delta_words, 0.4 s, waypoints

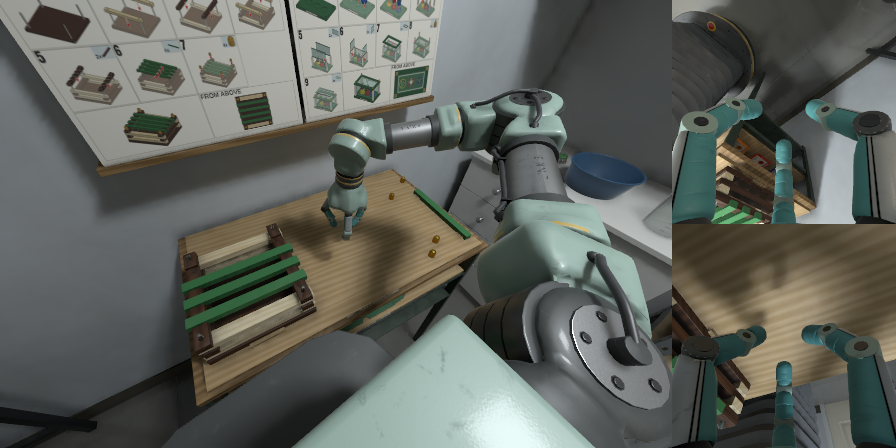R 23 463 439, -4 100 3, 90 5 -43, 41, tips 0 -28 146, 25 14 147, -24 14 146. L -487 417 -81, 0 100 0, -95 0 -30, 49, tips 0 33 147, 28 -17 146, -28 -16 147. Base. Head -34 46. Camera 714, 0 72 70, 100 0 0

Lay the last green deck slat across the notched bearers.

R right 142 down 21 away 71 ccw 21 tipright 1 close 1t500500500i500500500m500500500 L right 0 tipaway 0 close 1t500501500i500500501m500500500 B500500500 E500500
